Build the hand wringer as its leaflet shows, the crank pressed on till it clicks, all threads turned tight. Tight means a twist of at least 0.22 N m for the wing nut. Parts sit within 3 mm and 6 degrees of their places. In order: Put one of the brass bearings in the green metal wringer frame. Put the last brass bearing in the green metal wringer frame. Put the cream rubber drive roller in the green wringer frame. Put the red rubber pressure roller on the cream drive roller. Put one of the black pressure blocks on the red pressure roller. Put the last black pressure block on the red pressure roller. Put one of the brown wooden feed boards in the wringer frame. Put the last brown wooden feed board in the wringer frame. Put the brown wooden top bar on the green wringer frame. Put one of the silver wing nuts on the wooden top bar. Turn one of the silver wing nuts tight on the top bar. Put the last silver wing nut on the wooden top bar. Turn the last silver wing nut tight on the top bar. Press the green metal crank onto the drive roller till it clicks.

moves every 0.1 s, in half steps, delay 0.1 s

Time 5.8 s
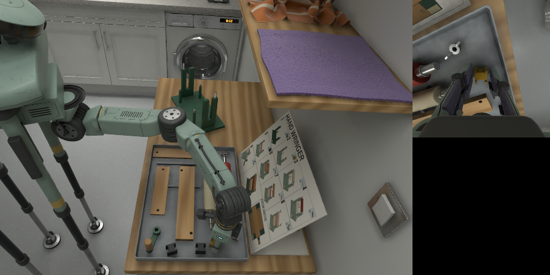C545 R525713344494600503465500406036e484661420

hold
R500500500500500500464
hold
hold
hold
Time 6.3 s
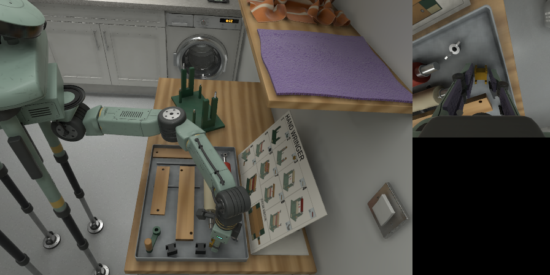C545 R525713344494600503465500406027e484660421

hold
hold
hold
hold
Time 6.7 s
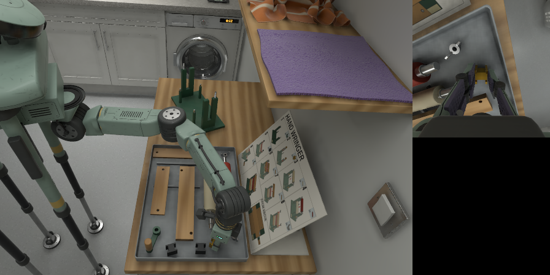C545 R525713344494600503465500406025e484660421

hold
hold
R500486500
R501468501
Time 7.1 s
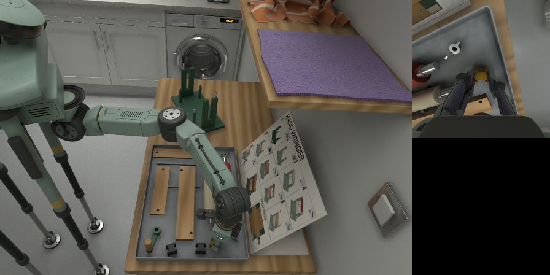C545 R525713344494600503465500406024e484660421

R500446508500504500500
R498434518500510500500
R496438541500520500500e498466531
R496450565500530500500e498472558
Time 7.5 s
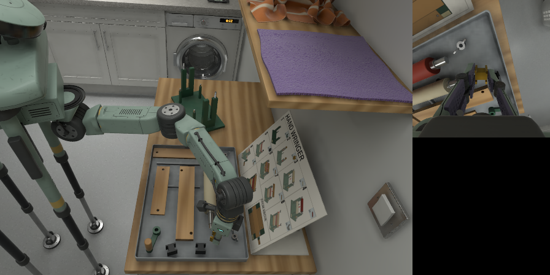C545 R525702346494600503462500407024e484656421

R495458588499542501500e497476578
R493464600500548503500e486464590
R495466609501552501500e479462597
R494466607501552501500e478476589
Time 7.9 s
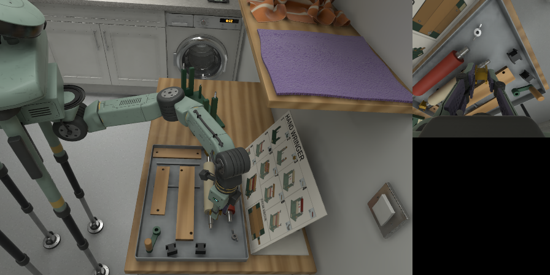C545 R524693364495600504437500423024e482649438

R493466606501552501500e477488585
R492464609501552501500e471488585
R494464610501552501500e460470584
R494466607501552501500e454466578
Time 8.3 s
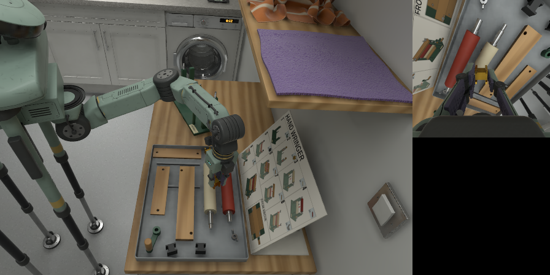C545 R522684390497600506409500457024e474643463

R494464607500554500500e456484577
R493466606500552500500e459500571
R494466610501552501500e454496568
R493466606501552501500e444476561
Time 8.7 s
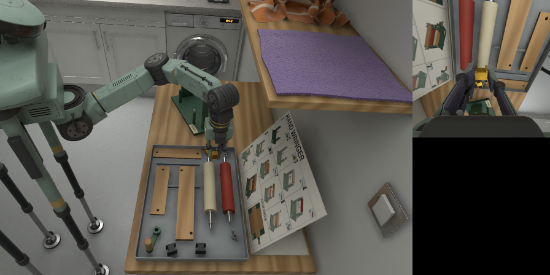C545 R521678411500600506400500492024e467641476

R494464607503552500500e443480559
R494464607501552499500e449496554
R494466607500552500500e449502551
R492466609500552500500e441484545
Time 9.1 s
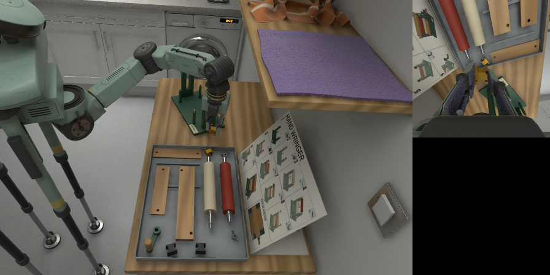C545 R519669438503600506407501536024e452638491

R491466604501552501500e445484538
R493464606503552500500e457500533
R495466606501552499500e453492529
R493470603500550500500e451482523
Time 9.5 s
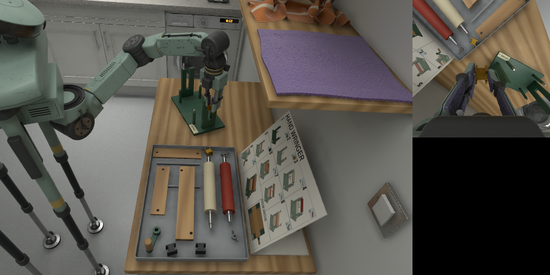C545 R518662458505600505424500565024e443637498

R492482590500544500500e462494521
R494498575501538499500e475510520
R499520549503526500500e483520517
R498534528503514500500e489522515
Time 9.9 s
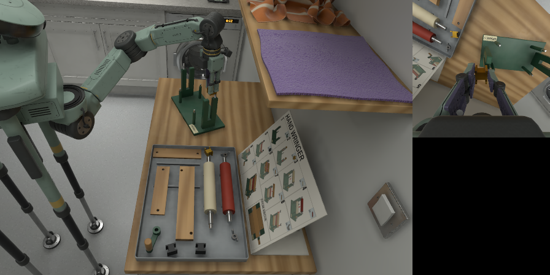C545 R516659480506600503452501588024e434637503

R499538511500506500500e491520514
R500532506e487506509
R500516500500502500500e491496502
R500504500
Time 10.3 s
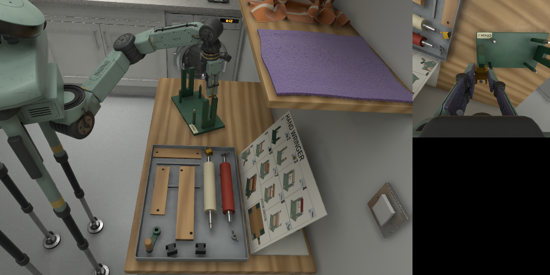C545 R516667482506600503456500590024e432639505

hold
hold
R500500500
R499502499501500499500
R500506497
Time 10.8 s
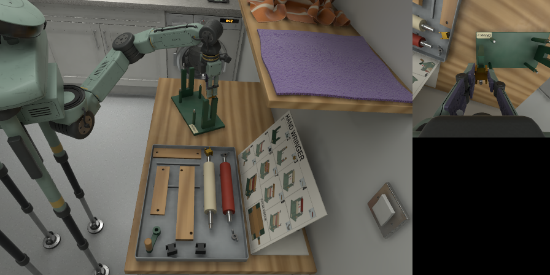C545 R516667482506600503457500590024e432639505

R501508499500500497500
R501508499
R500508500
R500510500
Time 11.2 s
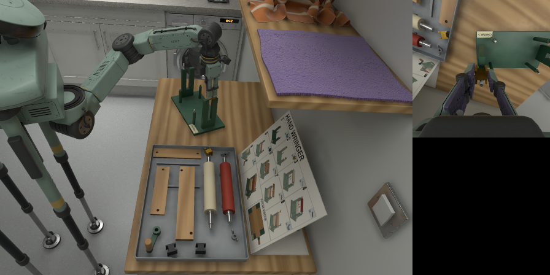C545 R516669482508600503457500590024e431641506

R500510500
R500508500
R500508500
R500506500
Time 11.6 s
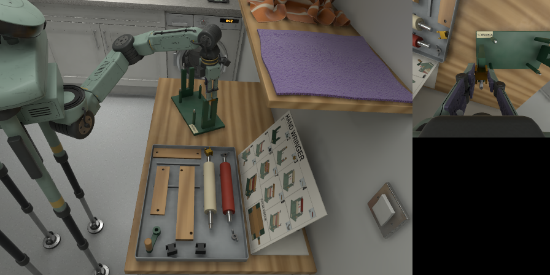C545 R516671482508600503457500590024e431642507

hold
hold
R500508500
R500520500
R500536500e495514507
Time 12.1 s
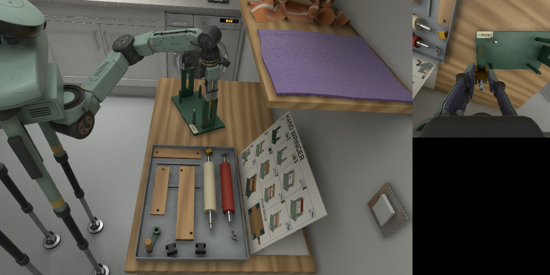C545 R516673482508600503457500590024e431643507

R500548500500502500500e492518509
R500552500
R500556500
R501558499
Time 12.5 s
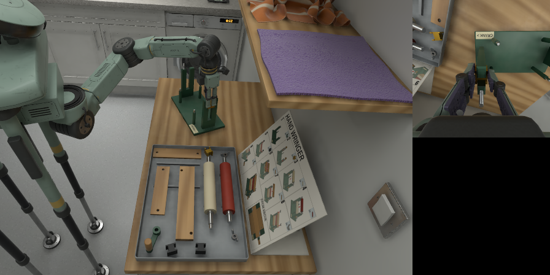C545 R516682482508600503457500590024e430647509

R501554499
R500544500e497516505
R500534500
R500522500
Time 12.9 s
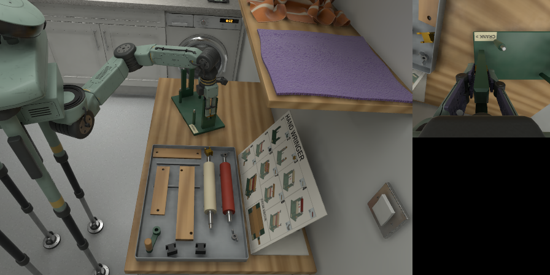C545 R516693482507600504457500590024e429653511

R500516500501500499500
R500514500
R500512500500500500500
hold
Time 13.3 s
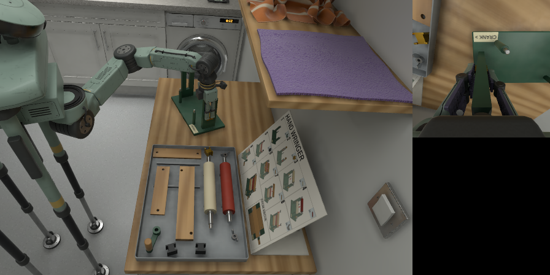C545 R516698482508600504457500590024e429655512

hold
R501502499500500500510
hold
R500502500
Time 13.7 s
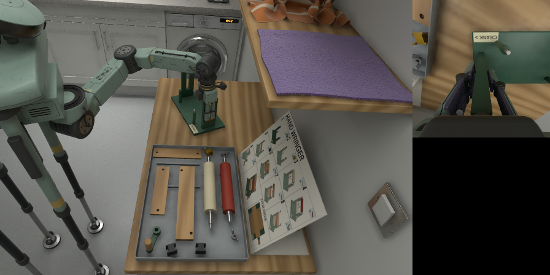C545 R516698482508600504457500590027e429655512

hold
hold
hold
R500486500
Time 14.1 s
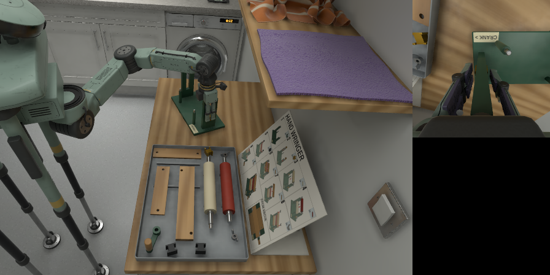C545 R516699482508600504457500590034e429656512

R500468500
R500444500
R500424500e505458488
R500412500e507448483
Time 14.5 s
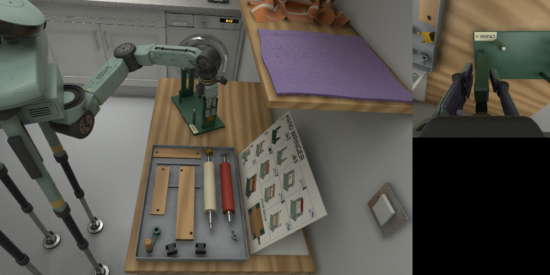C545 R516690482508600504457500590035e429653511

R500408500e510450481
R500410497500498500500e511454479
R500418494500494500465e513456478
R501442489500486500500e512464481
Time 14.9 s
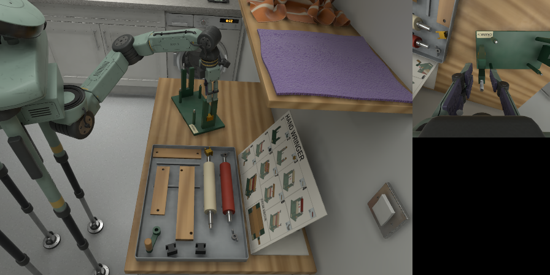C545 R516668481508600504455500590034e431640506

R503466479500476503500e514474482
R503498465500460503500e516486485
R504522453499444501500e515490487
R503542444497436503500e516496488
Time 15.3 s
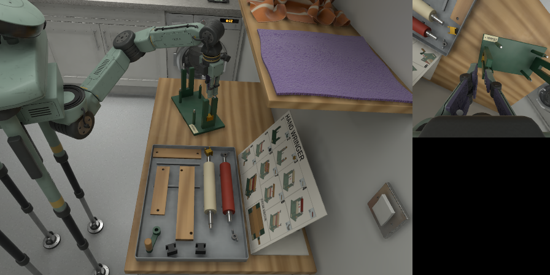C545 R517665476506600505436500577010e434636503

R503554441497432503500e519502491
R503566441497430503500e520506493
R505568442496432501500e520510493
R505568442494434500500e520512493
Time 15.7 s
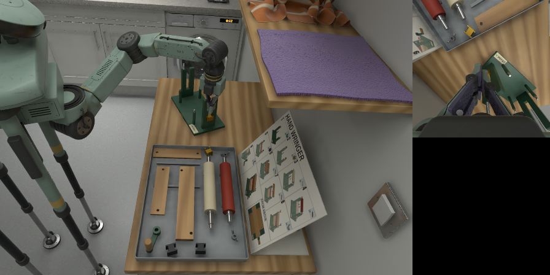C545 R517677463501600505406499535000e438636501

R505568442494432500500e520512493
R503570444494432500500e522512491
R503570444496434498500e523512490
R503566449497442500500e520512490
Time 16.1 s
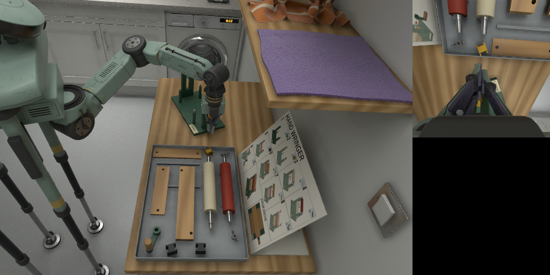C545 R518695449500600502402500479000e444639498

R504558459497454500500e517514492
R501542475496468498500e511514498
R501526486499482499500e506508500
R499512496500494500500
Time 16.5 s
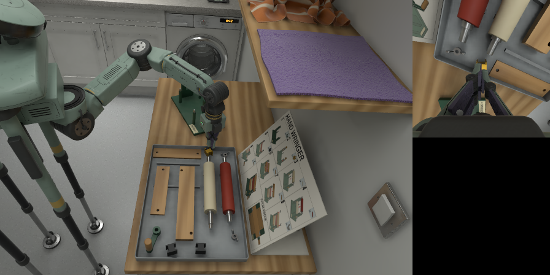C545 R519704442500600500411500455000e447641497

hold
hold
R500498500499500499500
hold
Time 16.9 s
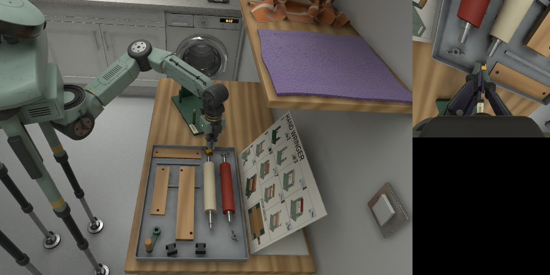C545 R519705442500600500411500454000e447642497

R500502500
R501510499
R501520499500498500500
R501524501
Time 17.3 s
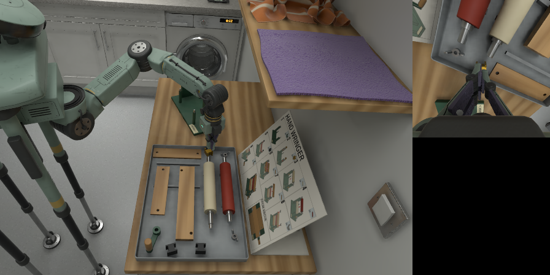C545 R519706442500600500411500454000e447642497

R501524501
R500520500
R500516500
R500508500
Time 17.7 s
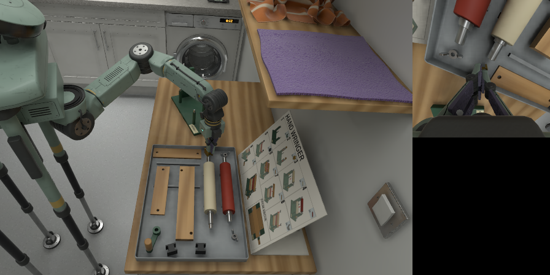C545 R519711442500600500411500454000e448645498

hold
R499508496
R496508493
R494508487e503494495
R492508483
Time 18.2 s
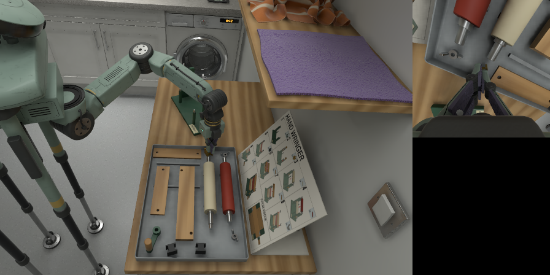C545 R519711442501600500411501453000e448645498

R495508486
R496508490
hold
R499506496
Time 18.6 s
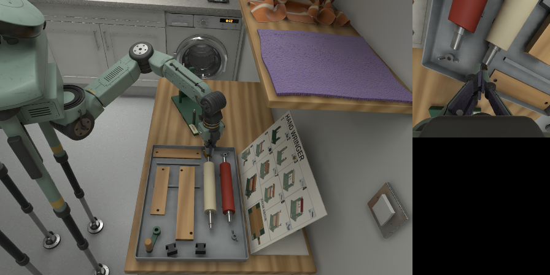C545 R518711439501600500411501453000e449644497

R499500496
R499490496501500501530
R500476497505500503500
R502470496510500505500
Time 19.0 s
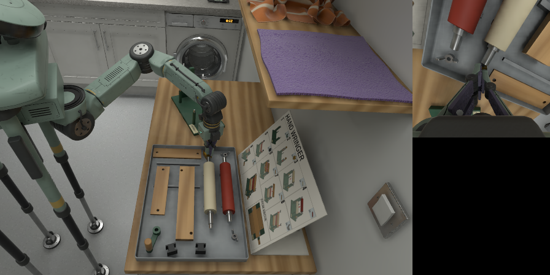C545 R518709438500600501411500454000e449643496

R502482496507502505500
R503494497505502503500e512504492
Re509510498
hold
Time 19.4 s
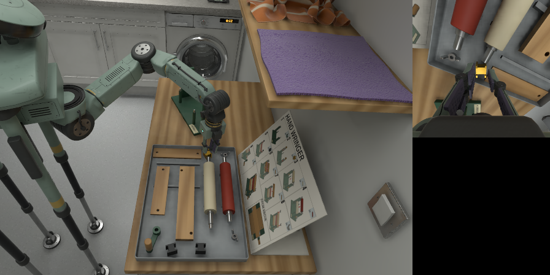C545 R518706438497600506411500454035e452642493

R499500499
hold
hold
hold
R500508500
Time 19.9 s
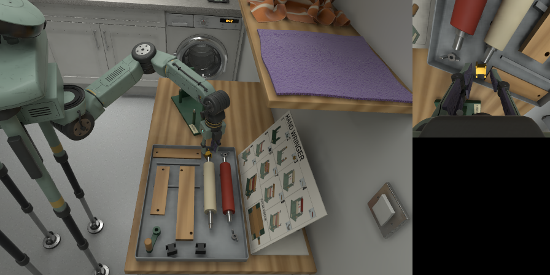C545 R518706438497600506411500454036e452642493

R501516501
R500526503
R499530501
R499524501
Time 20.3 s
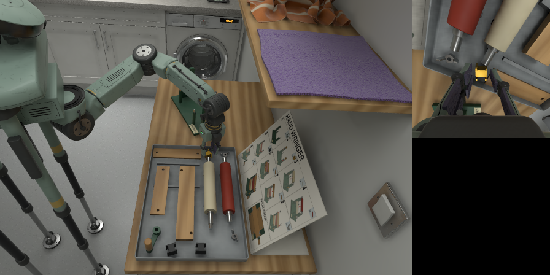C545 R518710438497600506411500454036e452644494

R500514500
R501508501
hold
R500500500
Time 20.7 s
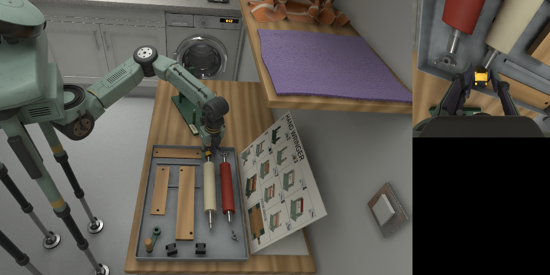C545 R518713438497600506411500454036e453646494

R500500500500500500464
hold
R500500500
hold
hold
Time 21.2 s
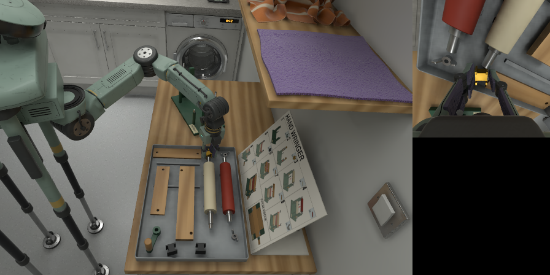C545 R518713438497600506411500454026e453646494

hold
hold
hold
hold
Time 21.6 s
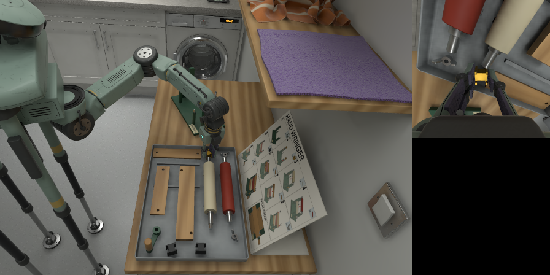C545 R518713438497600506411500454025e453646494

hold
R500486500
R499468501e495480497
R498444507500498500500e489468497
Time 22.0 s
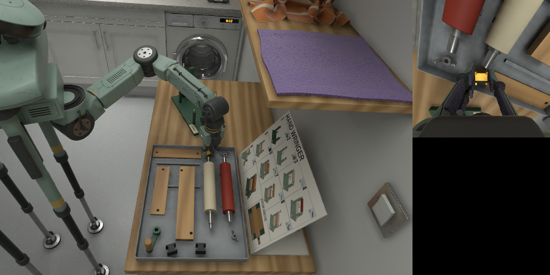C545 R518712438497600506411500454024e453646494

R496424514500494500500e485464498
R491414532500486500500e471460504
R487412552501478501500e462464512
R485414567500470503500e463488522
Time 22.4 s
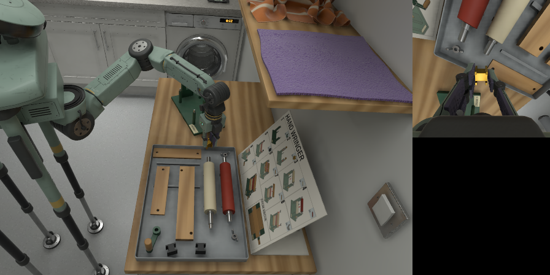C545 R517695443497600506415501448024e446636495

R480416574499468501500e458488525
R480416580500466500500
R481416578501466501500
R481422581501464501500
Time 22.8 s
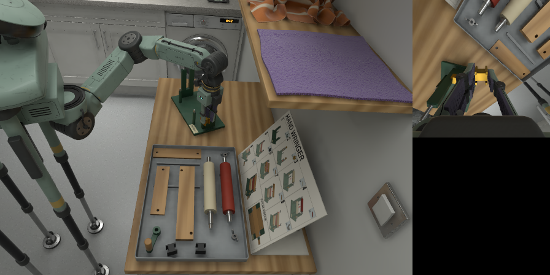C545 R513678457496600504428500431024e439633499

R478434584501464501500e457468506
R476452594500460500500e453474510
R474470601500456500500e453486513
R474484606501454501500e457494515
